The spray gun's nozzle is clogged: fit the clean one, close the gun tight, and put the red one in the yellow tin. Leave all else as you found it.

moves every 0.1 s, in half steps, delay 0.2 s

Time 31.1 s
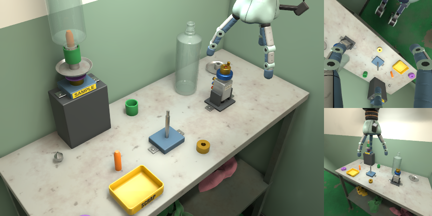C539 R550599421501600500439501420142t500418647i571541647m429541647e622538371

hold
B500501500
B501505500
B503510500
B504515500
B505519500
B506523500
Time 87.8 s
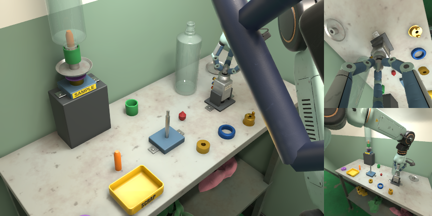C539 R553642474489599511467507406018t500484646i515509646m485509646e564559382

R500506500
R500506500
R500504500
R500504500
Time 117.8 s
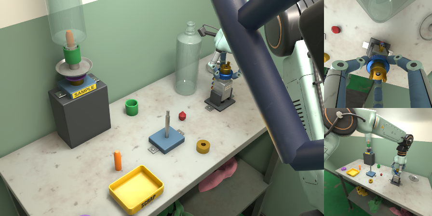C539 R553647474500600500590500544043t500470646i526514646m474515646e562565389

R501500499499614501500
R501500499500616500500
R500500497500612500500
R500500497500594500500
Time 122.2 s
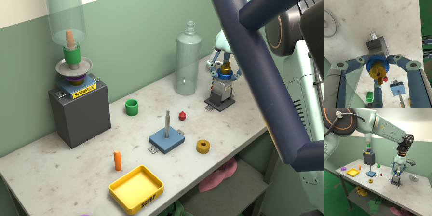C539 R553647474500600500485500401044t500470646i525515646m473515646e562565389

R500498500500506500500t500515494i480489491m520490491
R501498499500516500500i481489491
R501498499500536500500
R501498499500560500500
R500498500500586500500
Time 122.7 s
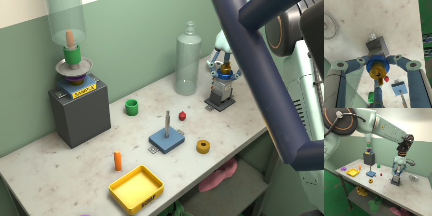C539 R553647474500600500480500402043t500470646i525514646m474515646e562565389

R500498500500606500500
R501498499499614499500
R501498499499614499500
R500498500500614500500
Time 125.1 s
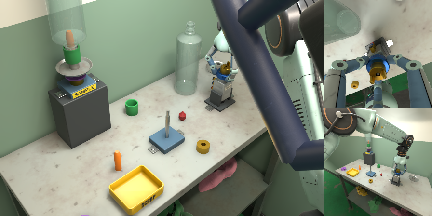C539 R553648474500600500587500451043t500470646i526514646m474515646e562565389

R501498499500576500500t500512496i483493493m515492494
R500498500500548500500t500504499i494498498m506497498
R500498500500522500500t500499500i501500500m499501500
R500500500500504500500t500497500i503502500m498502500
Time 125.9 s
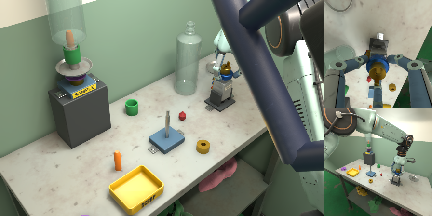C539 R553647474500600500541500409051t500466646i529516646m471517646e562565389

R500500500500394500500i501501500
R500500500500386500500t500499500i502501500
R500500500500384500500
R500500500500384500500i501501500m499501500
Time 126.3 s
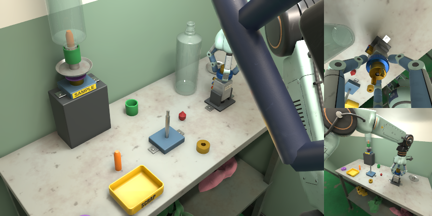C539 R553647474500600500584500446052t500466646i530516646m470517646e562565389

R500500500500384500500t500499500
R500500500501386501500
R500500500501388501500
R500500500500404500500
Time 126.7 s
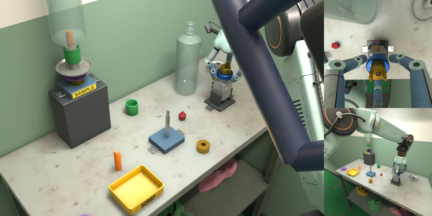C539 R553647474500600500592500540055t500465646i531518646m469518646e562565389

R500500500500426500500t500505500i496498500m504497500
R500500500500452500500t500510500m509495500
R500500500500476500500t500504500i496498500
R500500500500490500500t500499500i499499500m503498500
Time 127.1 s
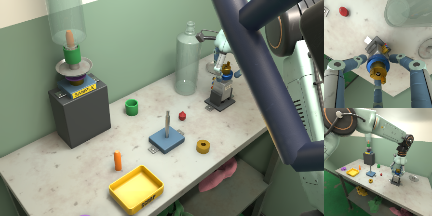C539 R553647474500600500552500585054t500465646i531517646m469518646e562565389

Rt500505498i494496498m505497498
Rt500516495i482489493m517491493
Rt500525490i472483485m527486485
R499500499500504500500t500526489i470482483m529484483
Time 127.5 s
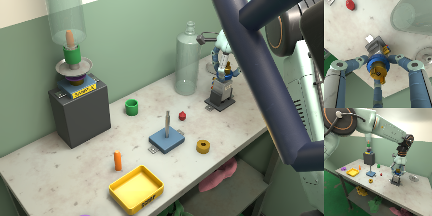C539 R553647474500600500542500591046t500469646i528516646m474514646e562565389

R500500500500520500500t500524489
R500500500500538500500
R500500500500556500500
R500500500500568500500
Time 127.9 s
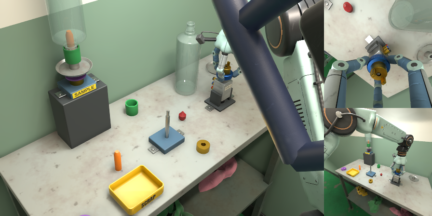C539 R553648474500600500551500586043t500471646i527515646m475514646e562565389

R500500500500572500500
R501500501500572500500
R501500501500572500500
R501500501499572499500
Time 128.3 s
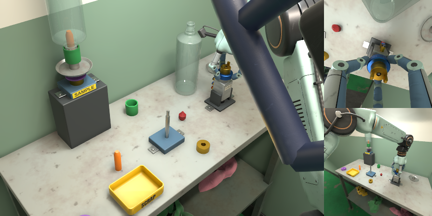C539 R553648474500600500586500550043t500471646i527515646m475514646e562565389

R501500501499570499500
R501500501500566500500
R501500501500556500500
R501500501500548500500i470484484m528484484
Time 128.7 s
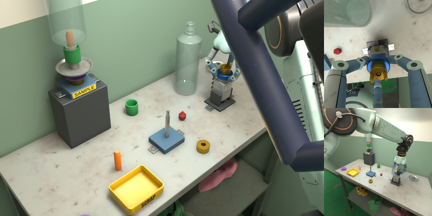C539 R552648474500600500600500493043t500471646i527515646m475514646e562565389

R503500500500542500500
R503500500500536500500
R503500500500532500500i468486484m527482484
R504498502500528500500
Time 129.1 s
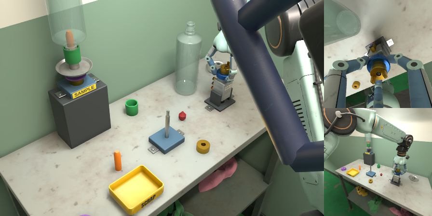C539 R552648474500600500594500465043t500471646i528513646m477515645e562565389

R504498502499520499500i467488484m525481485
R504500502499514499500
R503500500500512500500
R503498500500510500500i467489483m525480484
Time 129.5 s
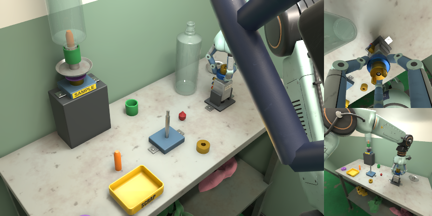C539 R552648474500600500586500449043t500471646i528513646m477516646e562565389

R504500502500510500500
R504500502500510500500
R503498500500512500500i466490484m525479484
R503498500500512500500
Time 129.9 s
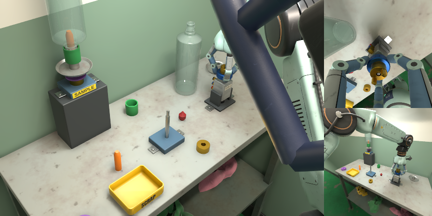C539 R552648474500600500583500444043t500471646i528513646m477516645e562565389

R503500500500512500500m524477484
R503500500500512500500
R500500500500500500500
Rm522476484
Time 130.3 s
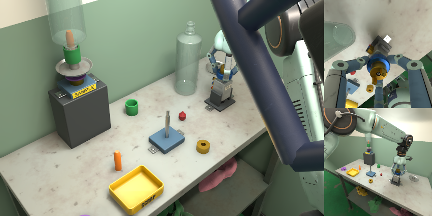C539 R552648474500600500579500438043t500471646i528514646m478517645e562565389

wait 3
Rt500522491i471487486m523480486
R500498500t500510496i485495495m510490495
R500490500t500499500i500500501m499500500
R500476500t500497500i502501500m498501500
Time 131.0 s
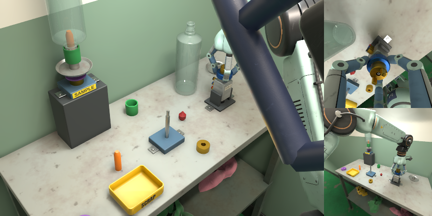C539 R552648474500600500580500440043t500471646i527515646m477516645e562565389

R500454500t500496500i503502500m496502500
R501440499t500501500i497499499m500497500
R499436499499500499500t500507498i490495497m507493498
R492438494499498499500t500515496i480490493m516488494
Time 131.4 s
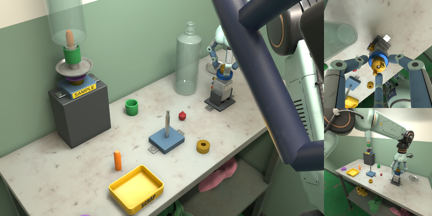C539 R552639474500600501579501439049t500467646i530516646m474517646e562563387

R478454485500492500500t500502500i497499500m502498500
R463472474500488500500t500496502i505503502m494503502
R445498461499484501500i510505504m490506504
R433520451499480501500
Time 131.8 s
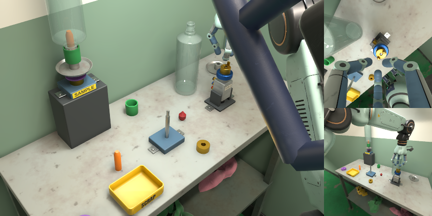C539 R548629471500600500582500443032t500474645i520512645m480511645e561561384

R427542448500478500500
R428556449500478500500
R434568452500480500500
R442578458500478500500
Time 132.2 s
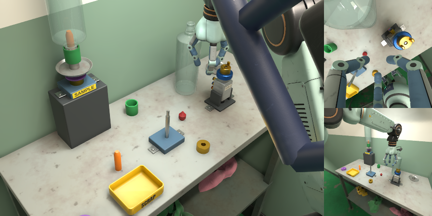C539 R534635461500600500589500455043t500470646i526515646m475515647e557558378

R455578468499478501500
R467576476499478501500
R481568485500480500500
R490554493500484500500
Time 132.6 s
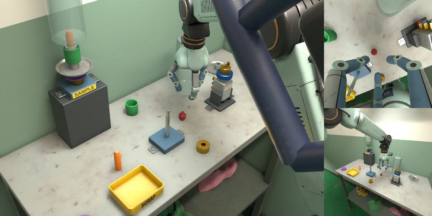C539 R522653452500600500596500472043t500470646i526515646m475515647e551558376

R496536498501488501500
R499522499501492501500
R500510500
hold
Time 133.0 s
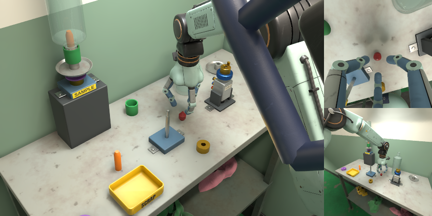C539 R521662451500600500598500482043t500470646i526515646m475515647e549560378

hold
hold
R500508500
R500518500
R499524501
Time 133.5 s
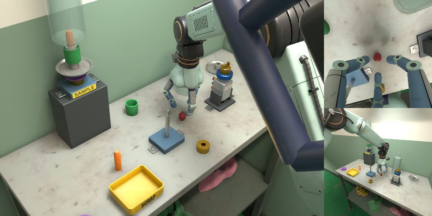C539 R521663451500600500598500482043t500470646i526515646m475515647e549561378

R499526501
R500526500
R500524500
R500518500
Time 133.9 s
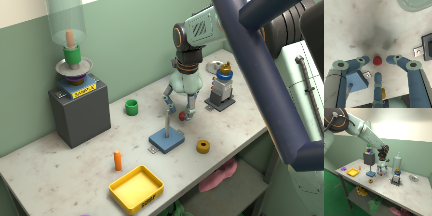C539 R520668451500600500598500482043t500470646i526515646m475515647e548562380

R500510500
R500504500
hold
Rt500511500i490494500m510494500
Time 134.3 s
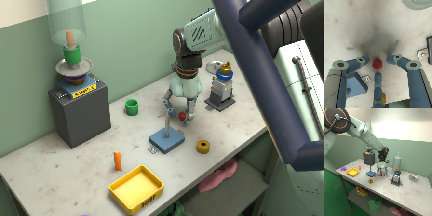C539 R520671452500600500598500482043t500470646i526515646m475515647e548563381

R500502500
Rt500512500i489494500m511494500
Rt500503499i495498498m505497498
Rt500511495i486492493m514492493
Rt500517491i479488486m522487486
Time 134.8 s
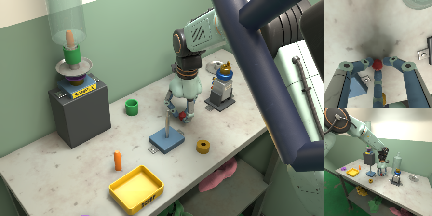C539 R520672451500600500598500482023t500481647i517510647m483510647e548564381

Rt500521489i475486483m526485482
Rt500522488i474485482m527485481
Rt500521488m526485481
hold
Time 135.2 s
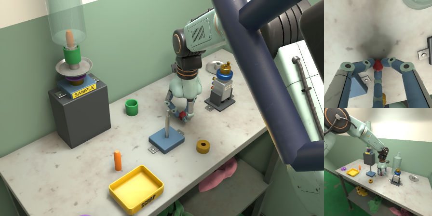C539 R520672451500600500598500482017t500484645i514508645m486508646e548564381

Rt500520489i475486483m525485482
R500492500
R500480500
R499460499500498500500
R496438496
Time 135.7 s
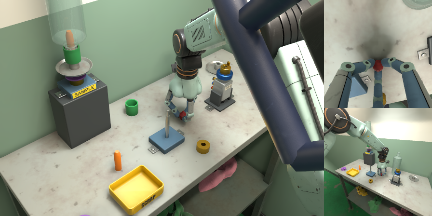C539 R520671451500600500598500482016t500484645i514508645m486508646e548563381

R488416492500496500500
R477402484499492499500
R463404469499490499500t500519490i476486484m524485483
R450418451500488500500
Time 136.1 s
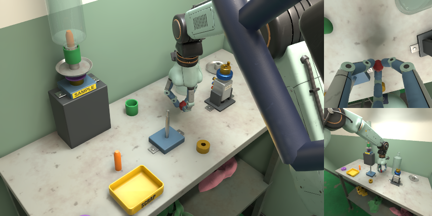C539 R519656450500600500599500485016t500484645i514508645m486508646e550558375

R440440435499486501500
R434466422499486501500
R434490411500488500500
R439506404500488500500
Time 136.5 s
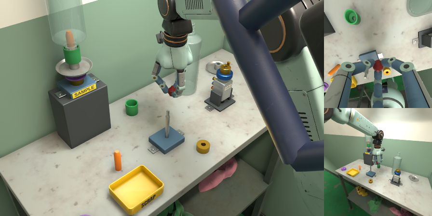C539 R507640439500600500600500494016t500484645i514508645m486508646e549552364

R447520402497486500500
R456530402497486500500
R462536399499486501500
R470540397499486501500
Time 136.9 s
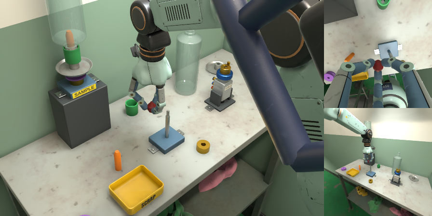C539 R495641420500600500600500503016t500484645i514508645m486508646e548549357

R480542402499488501500
R487542409500488500500i477487485
R492536423500488500500
R497532438499490501500
